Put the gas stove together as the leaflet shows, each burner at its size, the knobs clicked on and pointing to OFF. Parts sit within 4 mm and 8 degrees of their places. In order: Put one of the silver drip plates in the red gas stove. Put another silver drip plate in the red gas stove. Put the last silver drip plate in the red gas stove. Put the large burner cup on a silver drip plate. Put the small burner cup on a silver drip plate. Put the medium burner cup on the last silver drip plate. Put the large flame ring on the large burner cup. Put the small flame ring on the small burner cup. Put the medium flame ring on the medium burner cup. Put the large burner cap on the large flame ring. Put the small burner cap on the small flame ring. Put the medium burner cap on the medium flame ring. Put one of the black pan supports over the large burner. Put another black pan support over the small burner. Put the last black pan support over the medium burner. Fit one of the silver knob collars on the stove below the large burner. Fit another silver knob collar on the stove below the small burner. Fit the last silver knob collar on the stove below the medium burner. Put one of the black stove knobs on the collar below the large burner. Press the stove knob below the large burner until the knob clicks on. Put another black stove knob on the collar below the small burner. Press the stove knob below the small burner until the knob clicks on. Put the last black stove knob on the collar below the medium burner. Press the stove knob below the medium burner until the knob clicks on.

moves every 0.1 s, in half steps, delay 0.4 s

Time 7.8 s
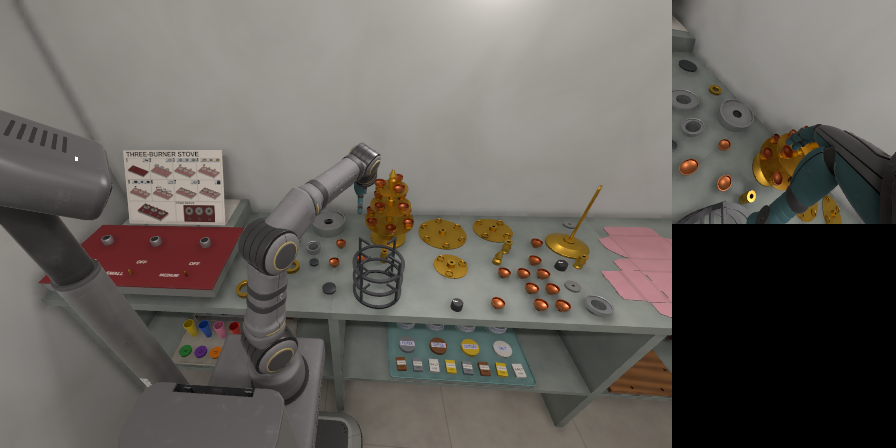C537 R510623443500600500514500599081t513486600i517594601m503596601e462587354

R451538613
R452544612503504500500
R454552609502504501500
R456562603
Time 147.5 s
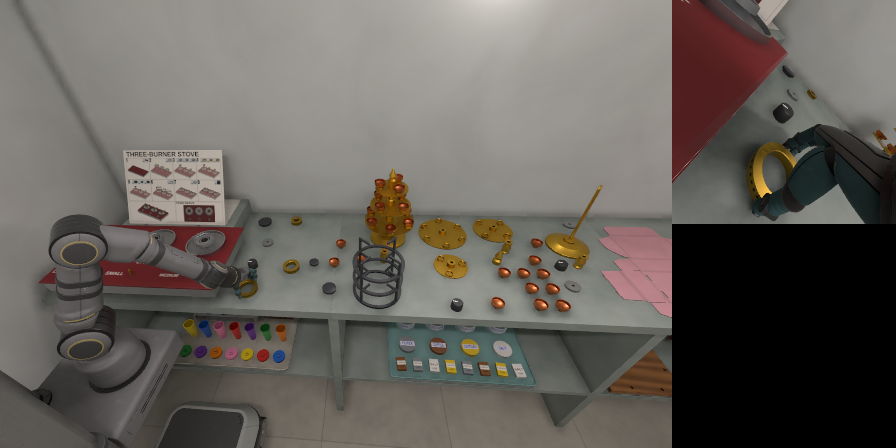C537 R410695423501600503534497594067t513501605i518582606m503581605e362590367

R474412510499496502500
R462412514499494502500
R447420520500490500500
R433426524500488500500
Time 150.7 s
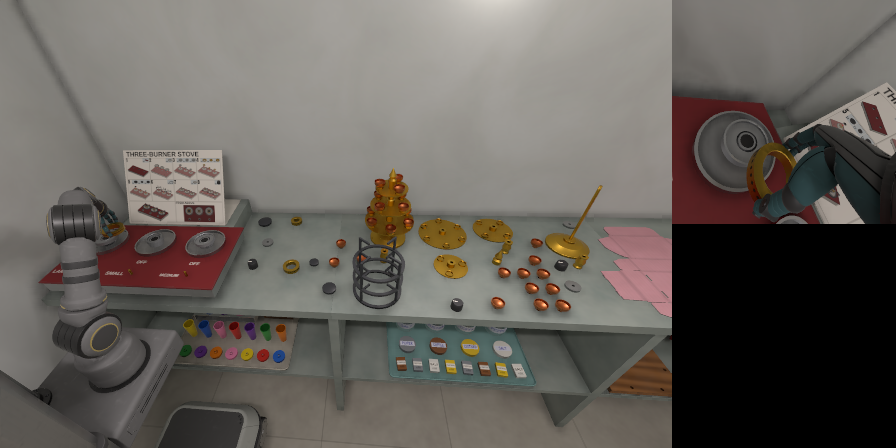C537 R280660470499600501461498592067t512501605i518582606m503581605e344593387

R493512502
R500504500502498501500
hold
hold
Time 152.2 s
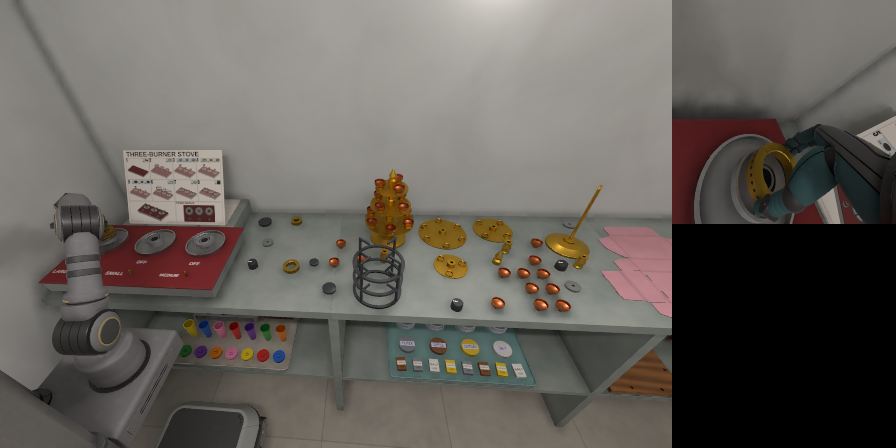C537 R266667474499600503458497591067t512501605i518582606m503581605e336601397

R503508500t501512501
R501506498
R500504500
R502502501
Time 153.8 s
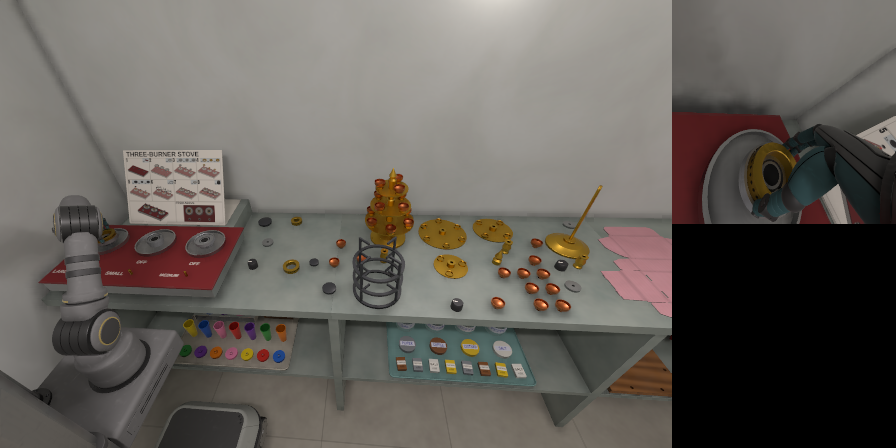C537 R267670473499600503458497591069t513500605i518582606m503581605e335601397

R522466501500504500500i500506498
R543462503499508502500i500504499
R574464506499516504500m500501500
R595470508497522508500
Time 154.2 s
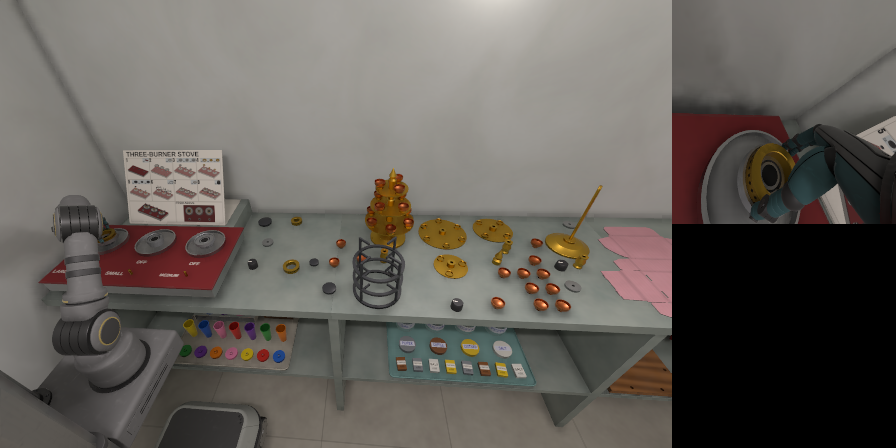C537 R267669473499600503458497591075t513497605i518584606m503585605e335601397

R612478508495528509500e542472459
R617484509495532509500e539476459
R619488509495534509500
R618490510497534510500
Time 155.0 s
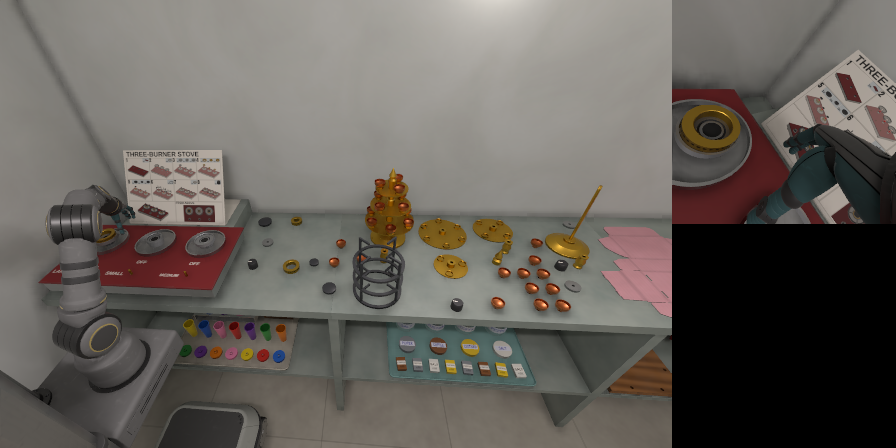C537 R295660475492600502483497599081t513491604i518588605m503588606e345593386

R574498506499514504500
R552500505
R530500503
R517498501
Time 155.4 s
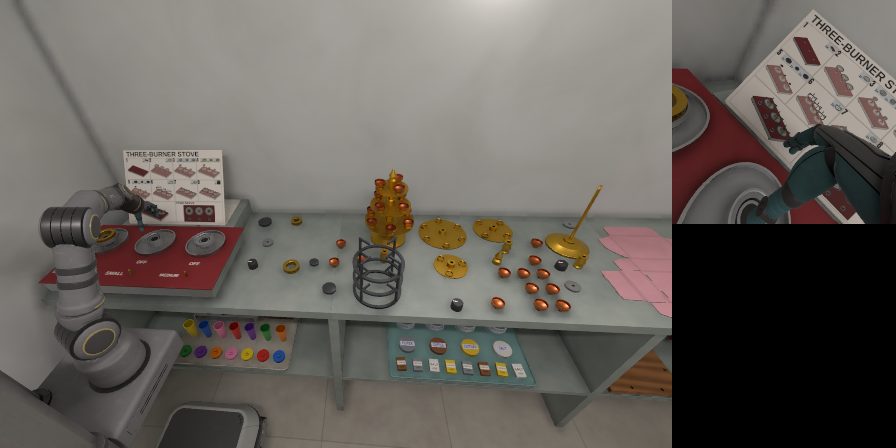C537 R315659477487599502502498600081t513491604i518588605m503588606e349590380

hold
hold
R502500501
hold
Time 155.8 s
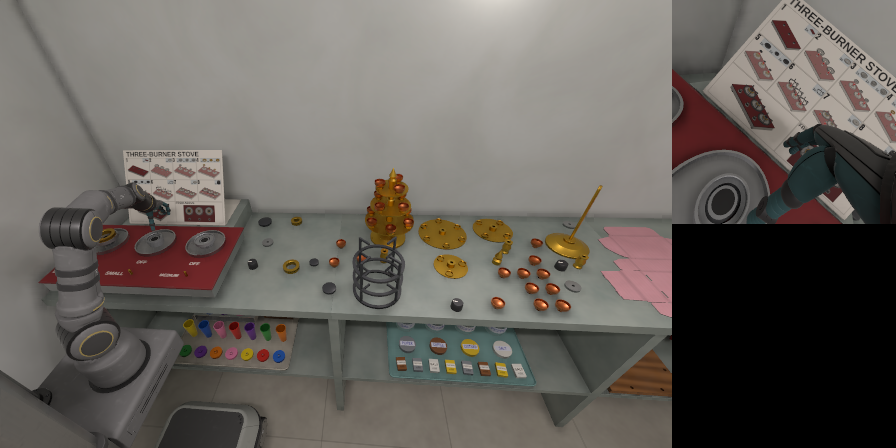C537 R324659478486599503506498600081t513491604i518588605m503588606e351590378

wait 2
B500493500
B501481500
B501467500
B501456500
B501447500
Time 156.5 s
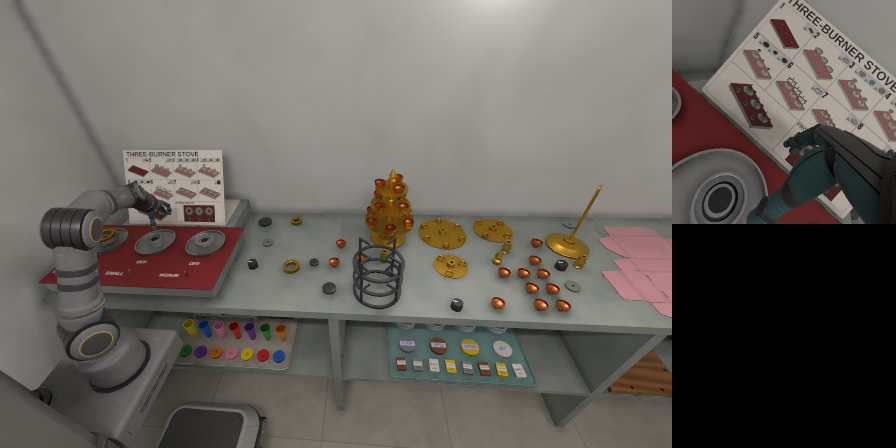C537 R325659478486599503506498600081t513491604i518588605m503588606e351590378

B502441501
B502438501
B502438500
B502441500
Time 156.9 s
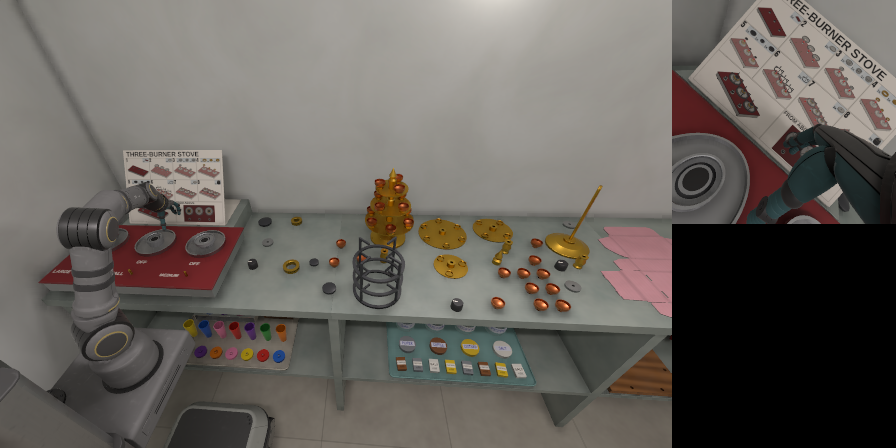C537 R337659477486599503506498600081t513491604i518588605m503588606e364590377

B501448500
B501457500
B501468500
B501481501
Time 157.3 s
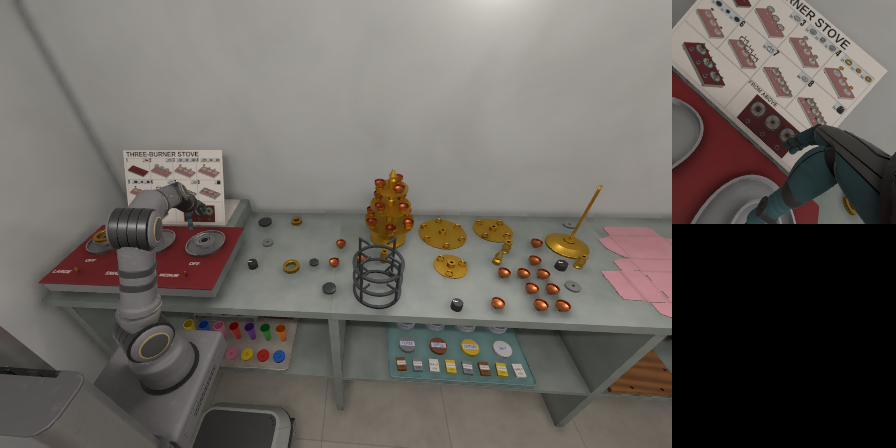C537 R363659475486599503506498600081t513491604i518588605m503588606e390590375

hold
hold
hold
hold
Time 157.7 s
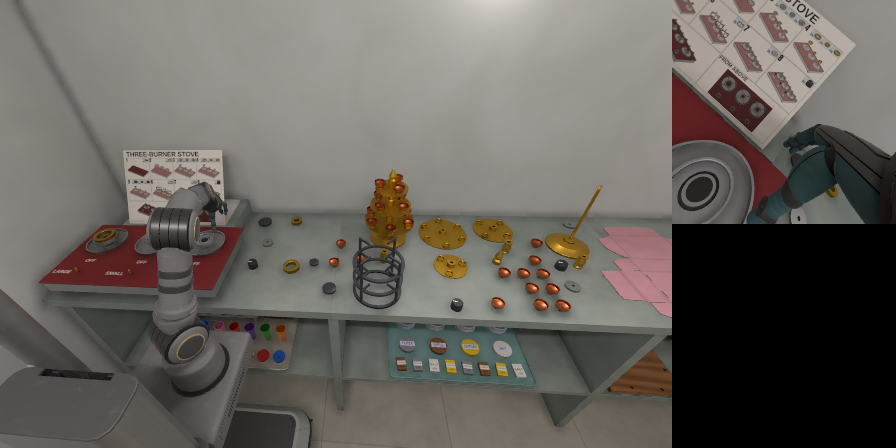C537 R384659474486599503506498600081t513491604i518588605m503588606e411590374

hold
hold
hold
hold
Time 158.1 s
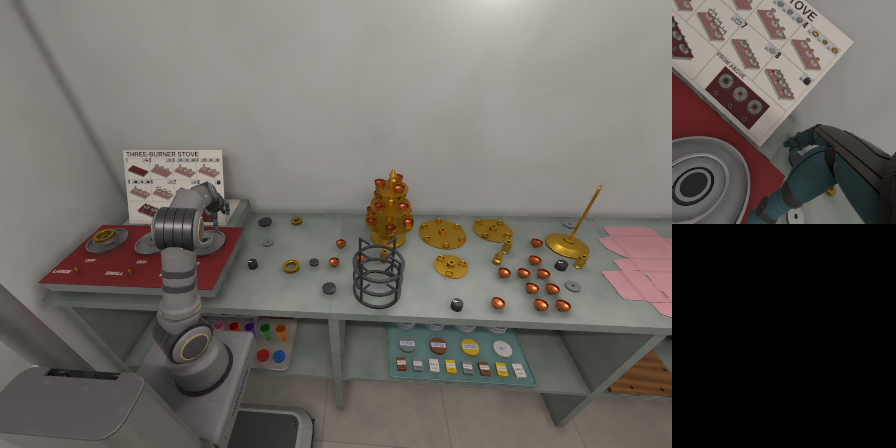C537 R383659474486599503506498600081t513491604i518588605m503588606e411590374

Rt500499500i499500500m500492500
Ri497501500m500470492
Ri496501499m501454473
Rt500499499i496501499m502458460
Rt500499500m502477465
hold
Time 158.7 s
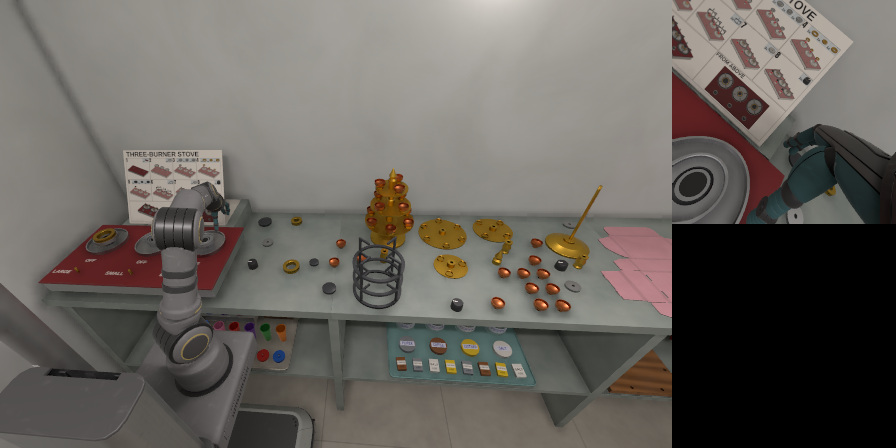C537 R384659474486599503506498600081t513491604i517588605m503584606e411590374

hold
Rm500499498
R503500502m500500499
R510498510499504504500
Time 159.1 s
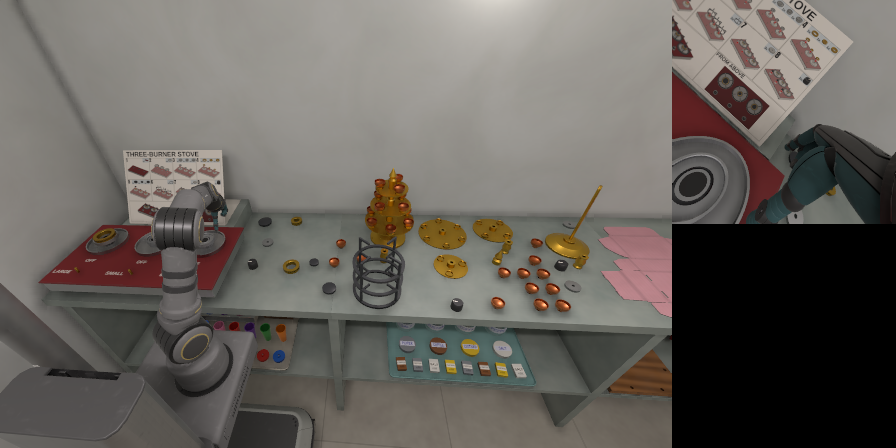C537 R384659474486599503506498600059t513490603i513586605m505537567e411590374

R526496528499510512500
R553498553500520520500e522518534
R583504576499528527500e528530549
R612516594498538532500e533544566
R639536602498544532500e537560576
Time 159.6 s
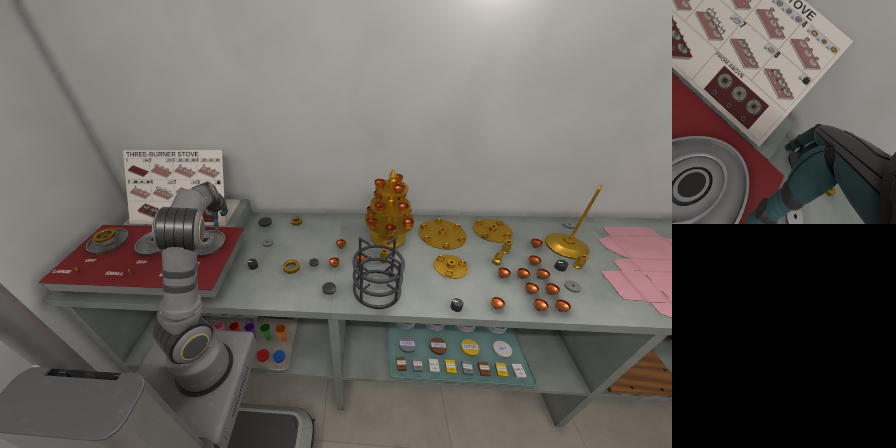C537 R384659475486599503506498600059t513490603i513586605m505537563e411590374

R659556602498546529500e534574584
R669576595499546522500e527586586
R668586584501542511500e518594585
R652590572502536501500e509602577
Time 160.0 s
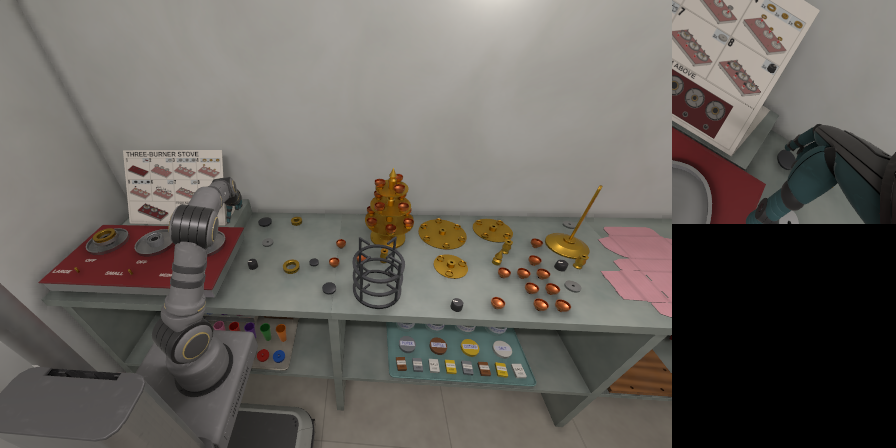C537 R396659487471596505522502598059t513490603i513586605m505537563e416595383

R628582560503528492500e500602568
R595570550504518488500e493598558
R563556543507510485500e489586544
R533542536505502484500e486574532
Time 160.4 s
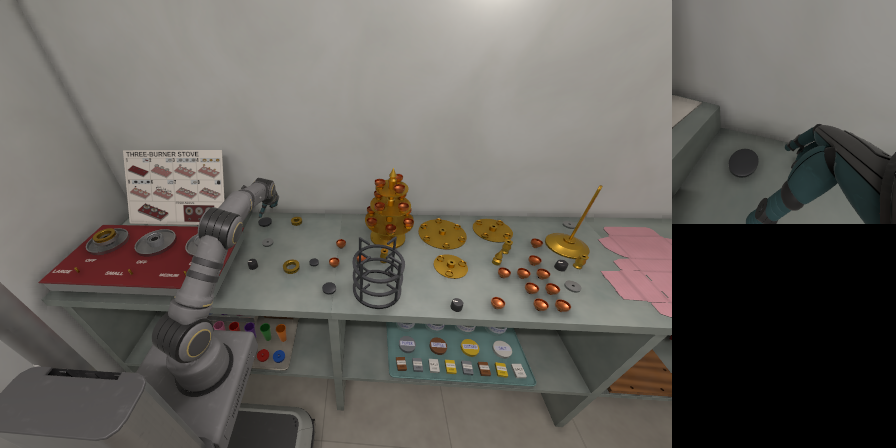C537 R425671504460591513547509588059t513490603i513586605m505537563e421610398

R514530528504498485500e487558523
R503518520503498490500e490538513
Re495518506
hold
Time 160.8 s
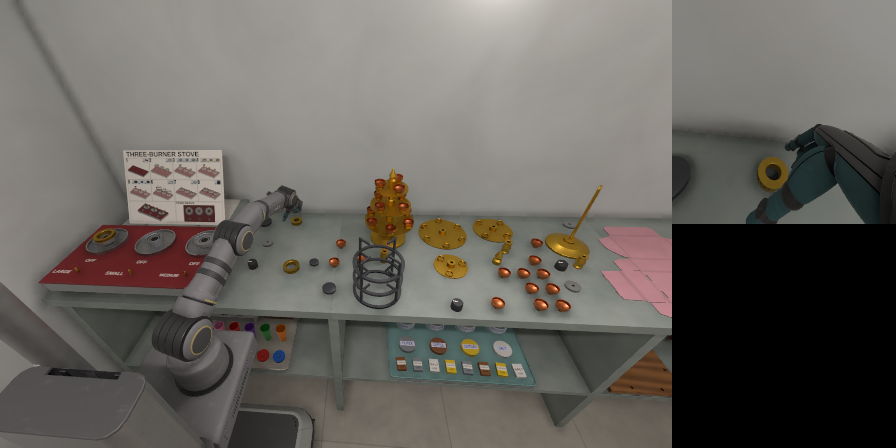C537 R444684514467592519559504581059t513490603i513586605m505537563e421628409

hold
hold
Rt500508501i500496500
Rt500509501i500495500
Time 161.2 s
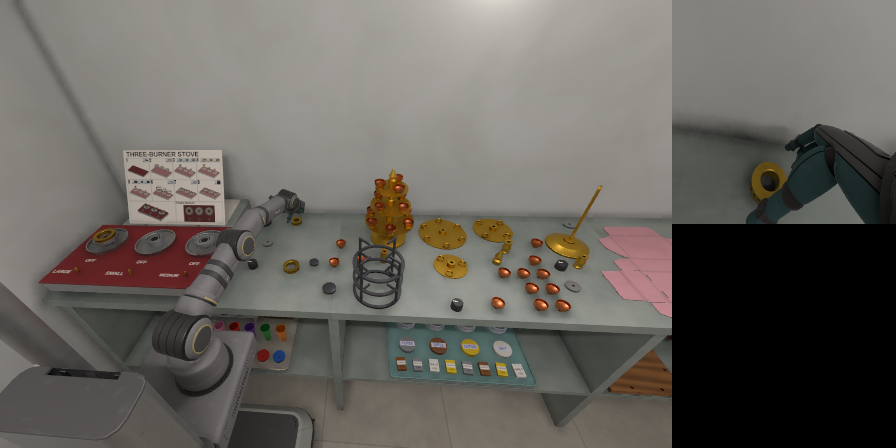C537 R445689518473594521558499582059t513490603i513586605m505537563e419636412

Ri500496500
Rt500505500i500500499
Ri500502498
Ri500503498
Rt500504500i500503499
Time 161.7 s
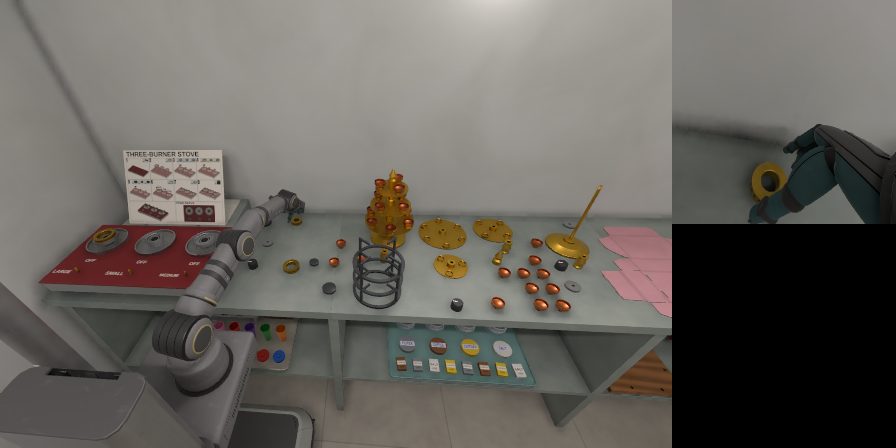C537 R445689518473594521558499581049t513497604i513579607m505537563e419636412

Rt500501500i500503499
Ri500498500
hold
hold
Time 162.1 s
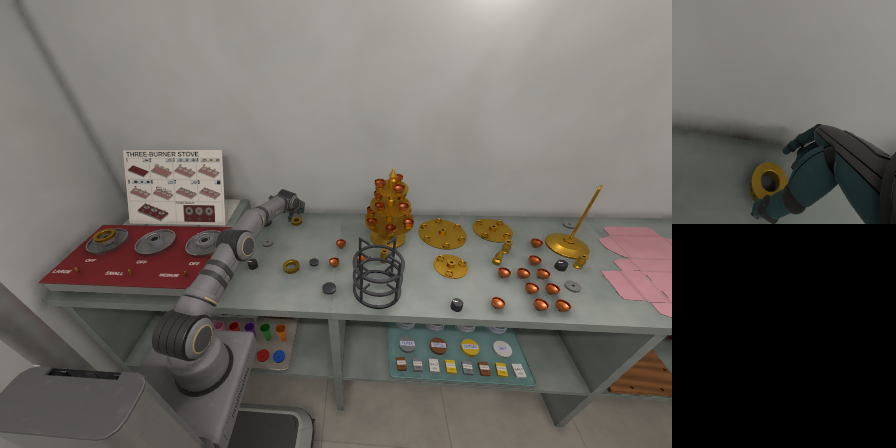C537 R445689518473594521558499581045t513500604i513579606m505537563e419636412

hold
R502508501
R502516501
R503526500499498502500
R503528500
R503526500
R502516501
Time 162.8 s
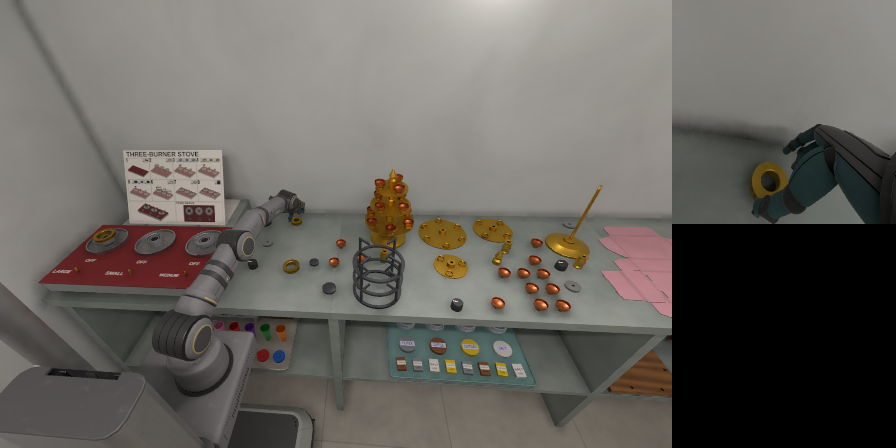C537 R446690519473594521558499581044t513501604i513578606m505537563e419637412

R500508500
hold
R500500500
hold
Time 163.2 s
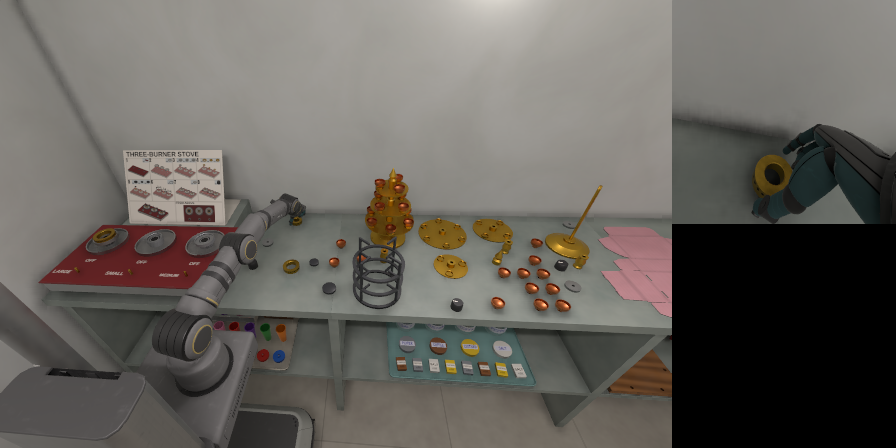C537 R446694519472594520557499582044t513501604i513578606m505537563e420640413

hold
Rt500503500i500498500
Rt500505500i500496500
Rt500505500i500496500
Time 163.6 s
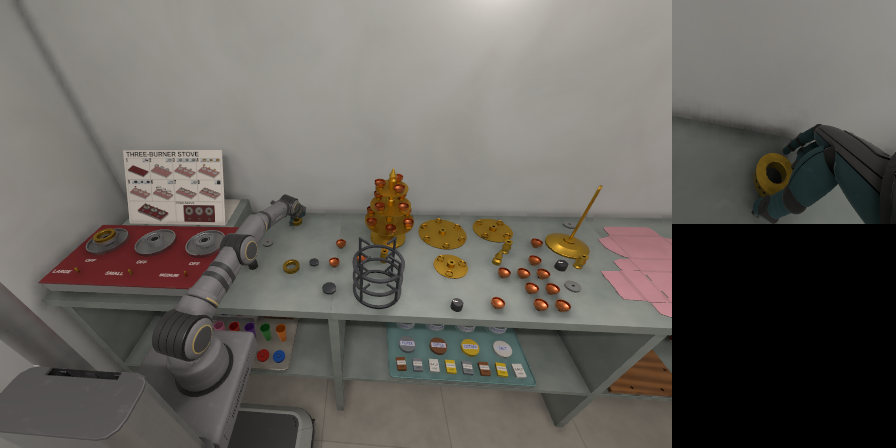C537 R446695519472594520557499582044t513501604i513578606m505537563e420641413

Rt500505500i500496500
Rt500504500i500496500
Rt500504500i500496500
Rt500504500i500496500
Rt500499500i500496500
Ri500495500
Rt500502500i500499500
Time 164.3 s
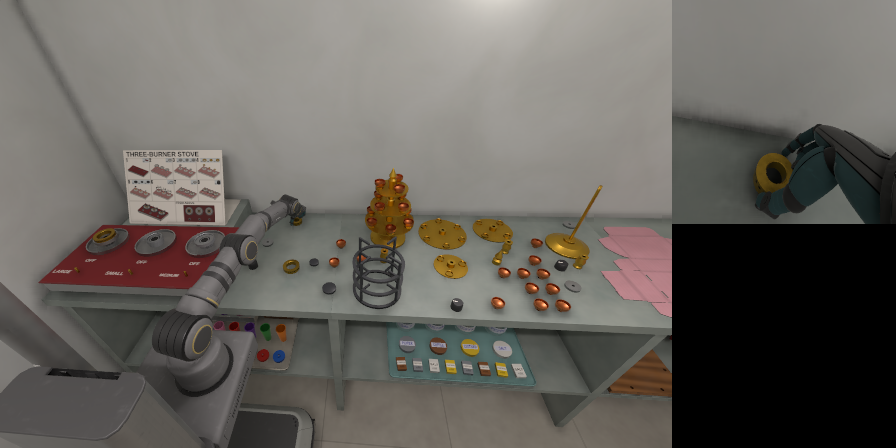C537 R446695519472594520557499582034t513507604i513572606m505537563e420641413

Rt500508500i500494500m500500498
Rt500514499i500490499m500500497
R501496498t501515499i501487498
R501488498t500515498i501486498m500500497
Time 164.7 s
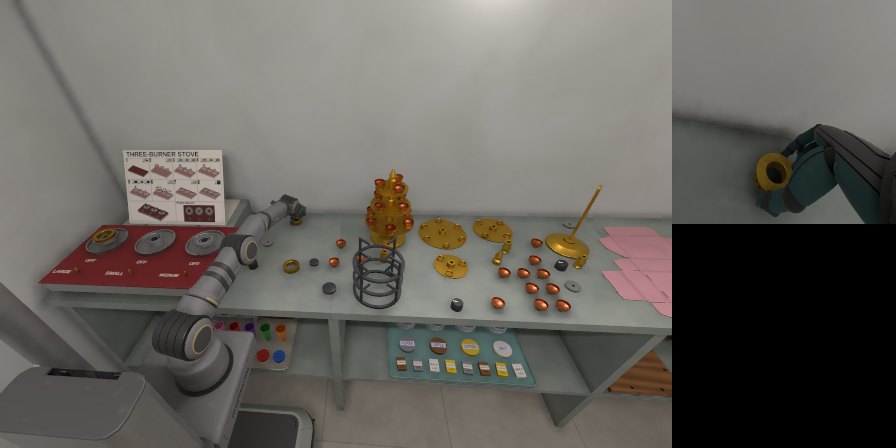C537 R446695519472594520557499582033t513507604i513568606m505537563e420641413

R498472499t501515498i502485498m500500497
R490448493
R480430487500496500500m500500497
R463422476500492500500
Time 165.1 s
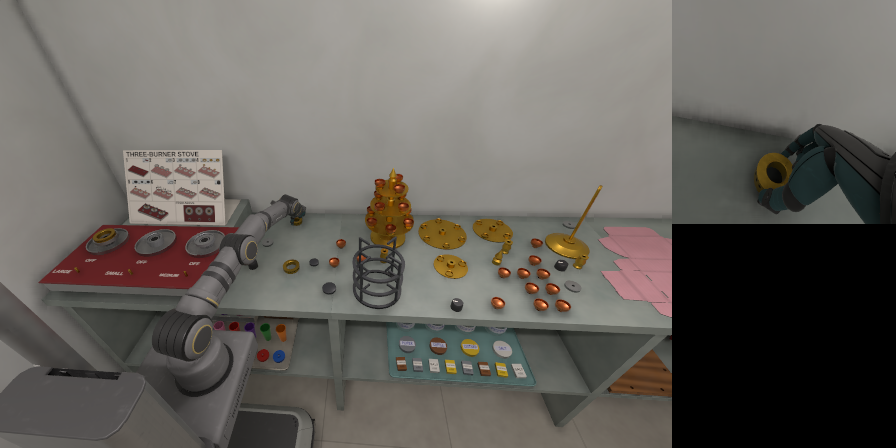C537 R446695519472594520557499582029t513510605i513567605m505537560e420641413

R446424466500488500500
R428432452500484500500m500500498
R416438442500478500500
R405448437497474500500
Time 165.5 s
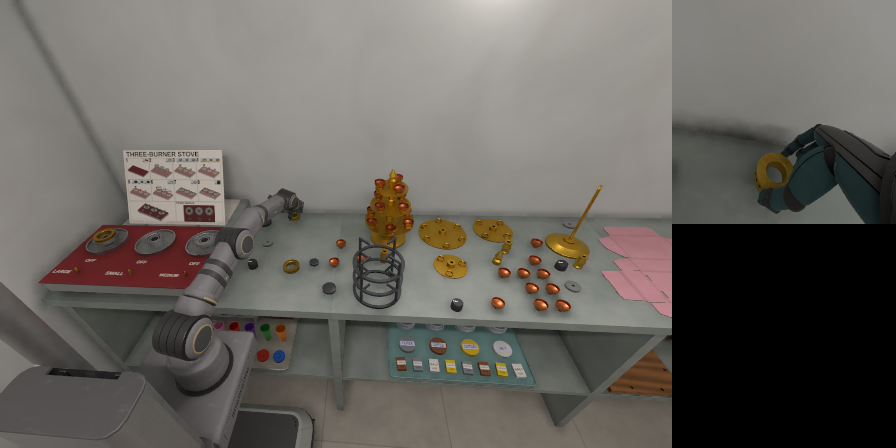C537 R444686517472594520556499583029t513511604i513567606m505537557e419634412

R402456434497470500500m500501498
R402464434497470500500
R400468433499470502500
R398472436499470502500
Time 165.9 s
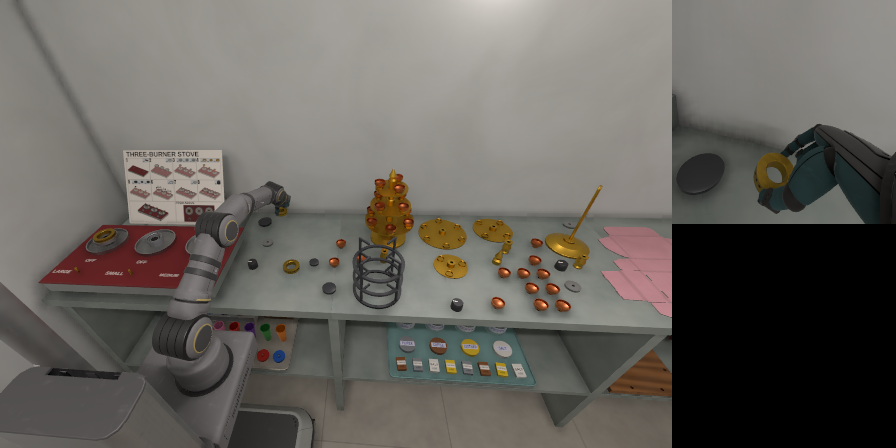C537 R431674509470594517547499588029t513511604i514567606m505537554e414615404

R396474438500470500500
R394476441500470500500
R393478443499470502500
R390478446499470502500
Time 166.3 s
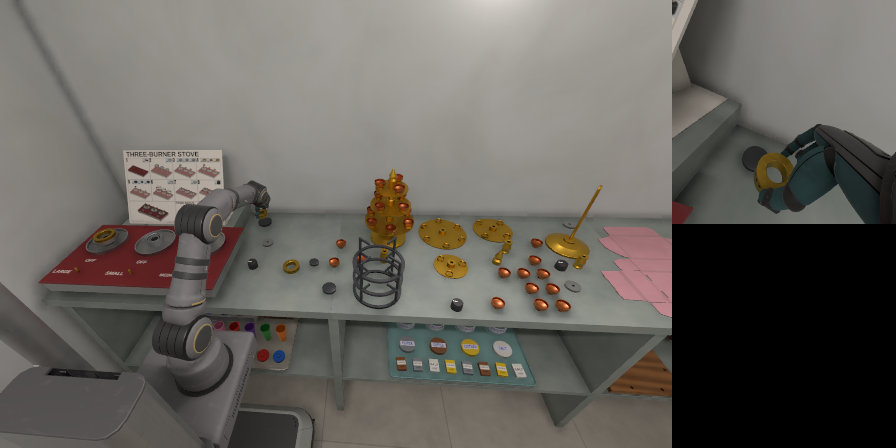C537 R412668497468594511531499595029t513511604i514567606m505538553e411602394

R389480450499468502500
R386482455499468502500
R384484461499470502500
R383484465500470500500
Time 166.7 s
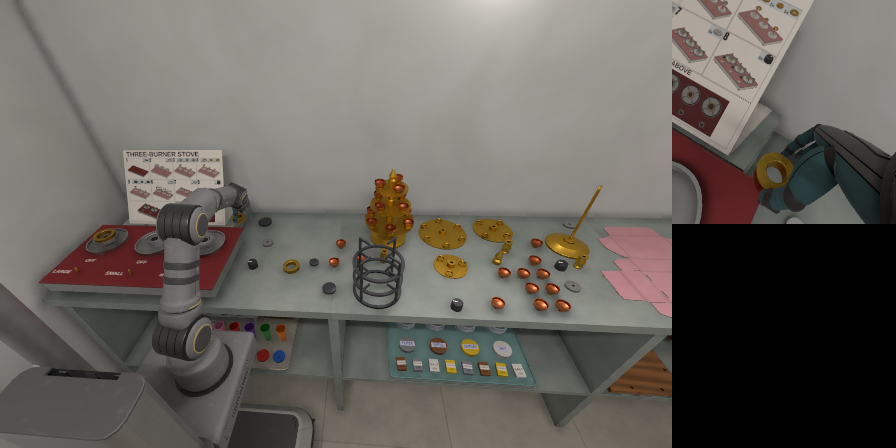C537 R391663484466594504510499599029t513511604i514567606m505538553e406593383

R381486471500470500500
R380488476500470500500
R378490482499470502500
R377492486499472502500
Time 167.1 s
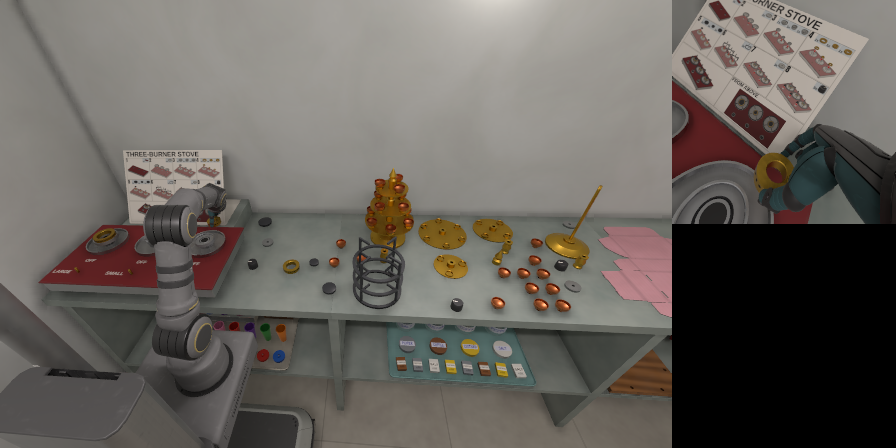C537 R370661477466594498491499600029t513511604i514567606m505538553e403591379

R377496489500472500500
R376500490500476500500
R378506492500480500500
R389514493499486502500
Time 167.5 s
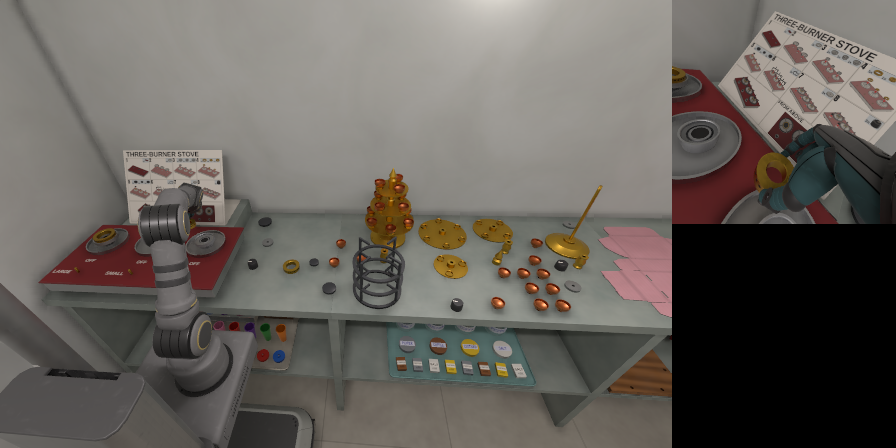C537 R350659473467594492475500597029t513511604i514567606m505538553e400592381

R409522493502490501500
R441530495
R467530497
R488524499t502515498i500486498
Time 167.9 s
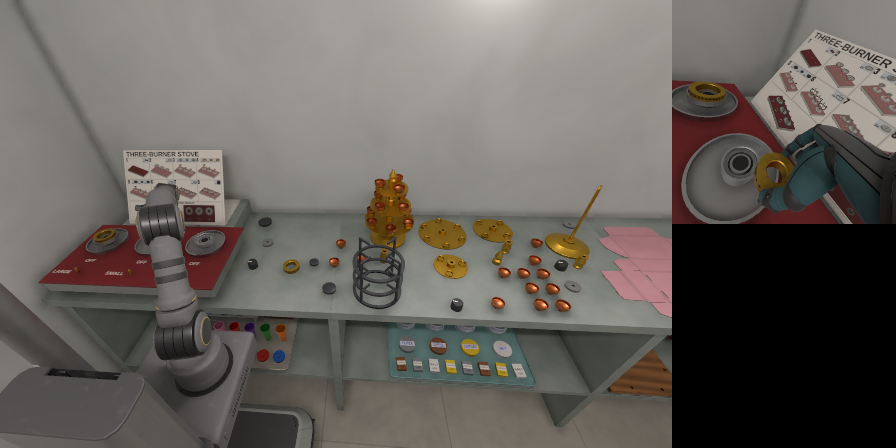C537 R328660471469594487461500592029t513511604i514567606m505538553e393596387

R497512500
hold
R503500500
hold
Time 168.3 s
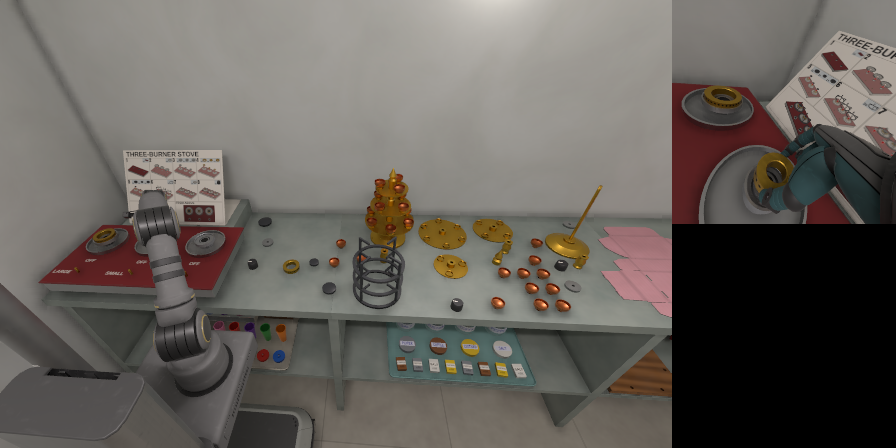C537 R317665470469594486458500591029t513511604i514567606m505538553e387600391

hold
hold
R503500500
R502502497
R504506495
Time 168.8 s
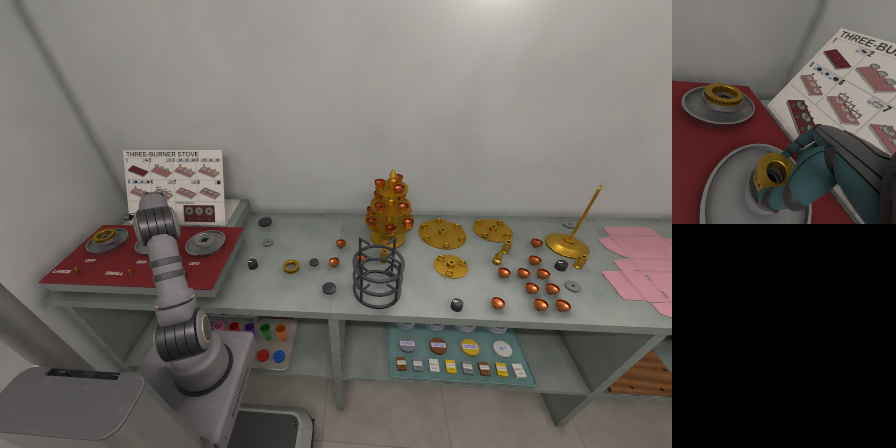C537 R317666470469594486458499591029t514511604i512567605m505538553e387601391

R502506497
R503508500
R503508500
R503508500t500515498
R501506498
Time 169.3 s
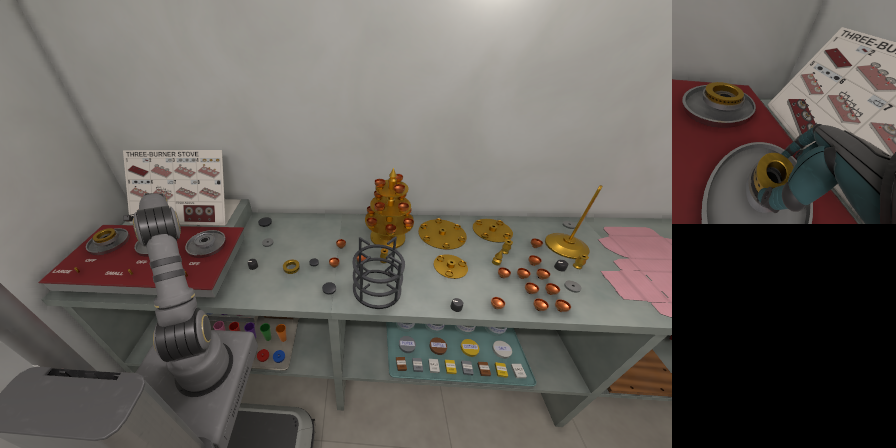C537 R317667470469594486458499591029t514511604i512567605m505538553e387601391

R501504498
R503502500
hold
hold
